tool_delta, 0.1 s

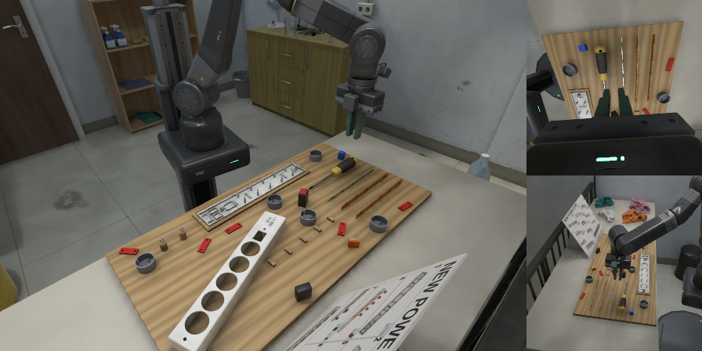R 229 385 732, -1 100 0, 66 1 -75, 14. Base. Camera 556, -2 58 82, 100 3 0

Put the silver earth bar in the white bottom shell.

R501504509 B500500500
